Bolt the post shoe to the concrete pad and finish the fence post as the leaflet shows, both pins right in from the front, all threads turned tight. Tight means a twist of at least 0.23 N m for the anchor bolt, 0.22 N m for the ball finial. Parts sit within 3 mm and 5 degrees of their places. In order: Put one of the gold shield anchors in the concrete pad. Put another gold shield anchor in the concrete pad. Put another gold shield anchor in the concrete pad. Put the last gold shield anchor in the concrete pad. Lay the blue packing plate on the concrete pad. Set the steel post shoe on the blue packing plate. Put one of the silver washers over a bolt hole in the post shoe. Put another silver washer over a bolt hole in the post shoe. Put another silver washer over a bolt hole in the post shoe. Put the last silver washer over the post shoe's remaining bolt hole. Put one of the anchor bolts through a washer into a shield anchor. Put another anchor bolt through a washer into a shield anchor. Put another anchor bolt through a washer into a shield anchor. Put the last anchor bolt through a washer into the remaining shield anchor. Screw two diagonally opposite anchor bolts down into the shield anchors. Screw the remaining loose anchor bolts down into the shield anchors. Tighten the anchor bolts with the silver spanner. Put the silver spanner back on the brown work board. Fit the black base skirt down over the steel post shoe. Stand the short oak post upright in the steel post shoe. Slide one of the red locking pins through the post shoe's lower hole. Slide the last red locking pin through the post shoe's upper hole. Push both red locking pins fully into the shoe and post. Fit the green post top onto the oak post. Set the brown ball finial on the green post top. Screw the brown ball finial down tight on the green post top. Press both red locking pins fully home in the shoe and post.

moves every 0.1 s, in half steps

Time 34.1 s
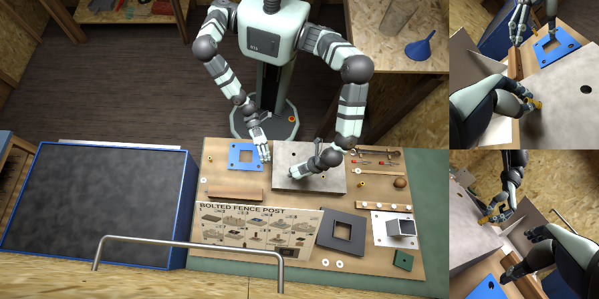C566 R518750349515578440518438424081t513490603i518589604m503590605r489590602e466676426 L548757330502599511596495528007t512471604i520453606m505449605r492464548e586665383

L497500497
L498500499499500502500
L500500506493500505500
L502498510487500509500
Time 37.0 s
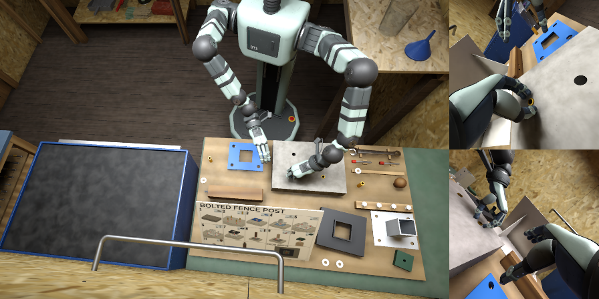C566 R518750349515578440518438424081t513490603i518589604m503590605r489590602e466676426 L549764331493600499596507528024t512479604i520443605m505441605r492465552e590668382

Lm500502500r500501503
hold
Lr500500501
Lt500502501r500500501
R498498506 L499496502
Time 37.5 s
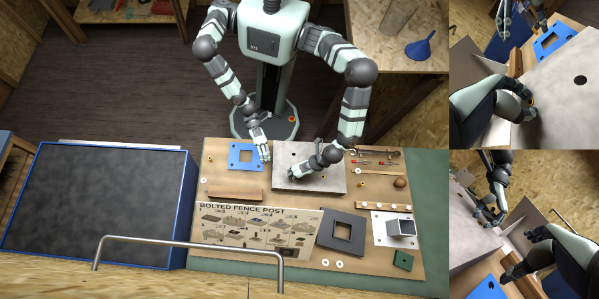C566 R518750349515578440518438424081t513490603i518589604m503590605r489590602e466676426 L549764331493600499596507528026t512481604i520443605m505443605r492466555e590668382

R492498522 L499478502t501501501
R485498542 L492458501t501504501i500497500m500497500
R478498565 L467456495497504500500t501500500
R470498580 L439464485498506499500t500499500
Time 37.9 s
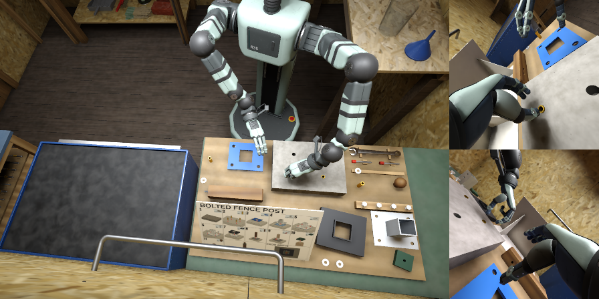C566 R514750360515578439518438424081t513490603i518589604m503590605r489590602e464672428 L545756330493600498596508526031t513484605i520440605m505440605r492466555e588664384

R469500582 L415470476500508497500
R471502573 L404476473500510497500m500499500
R479500558 L397478475498512499500
R485500542 L395480484498512499500
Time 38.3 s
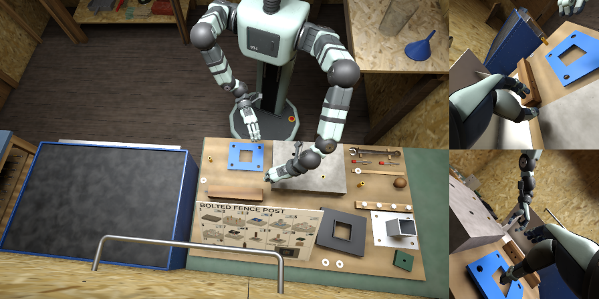C566 R509750374515578439518438424081t513490603i518589604m503590605r489590602e466665431 L523751324494600499598506518030t513483605i520440605m505439605r492466555e576667381

R492500525 L393484495500512497500
L391490506500512497500
L392494518498512499500
R499498502 L394496525498512499500
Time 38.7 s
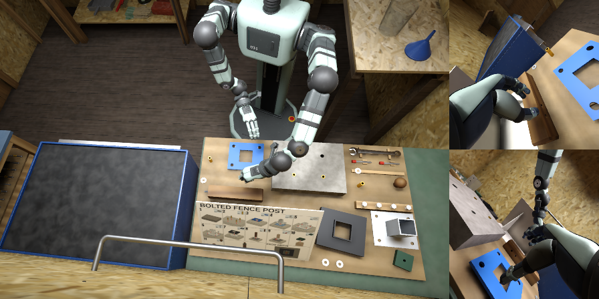C566 R509750376515578440519438424081t513490603i518589604m503590605r489590602e469664431 L500750326496600499600504509030t513483605i520440605m505439605r492466555e562672380

L397498530500512497500
L398502539501512498500
L403506551500512500500
L412510559498512499500
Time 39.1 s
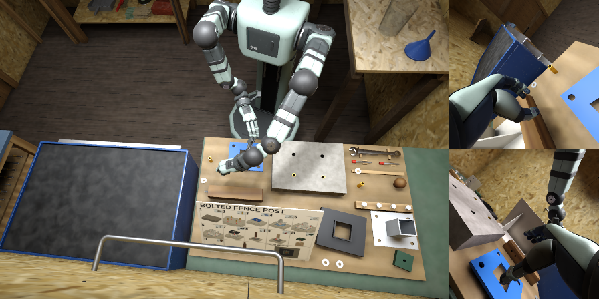C566 R509750376515578440518438424081t513490603i518589604m503590605r489590602e469664431 L478751335498600500600502499030t513483605i520440605m505439605r492466555e548677383

L418514567500512497500
L423518574500512497500
L430518572498510499500
L441516562500508500500
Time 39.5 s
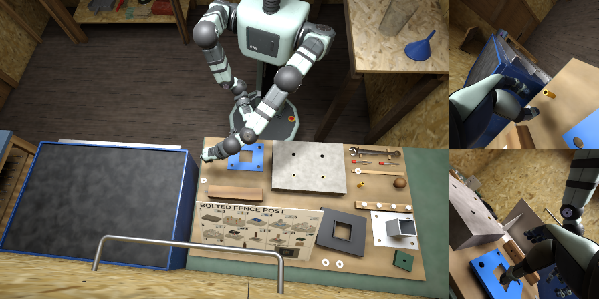C566 R509750376515578439518438424081t513490603i518589604m503590605r489590602e469664431 L461755351500600500600500491030t513483605i520440605m505439605r492466555e537679388

L461520543500506500500
L482522521
L495516509
L500504503500500500500
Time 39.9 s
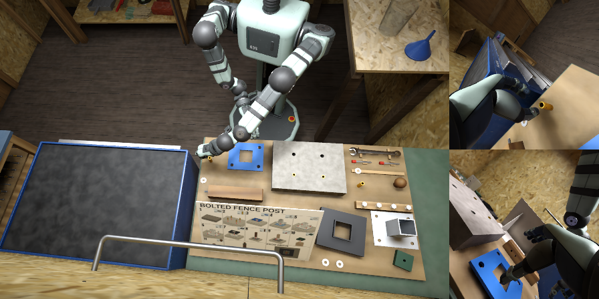C566 R509750376515578440518438424081t513490603i518589604m503590605r489590602e469664431 L457759355500600500599500489030t513483605i520440605m505439605r492466555e532682390

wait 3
L503498503
hold
R502500501
hold
hold
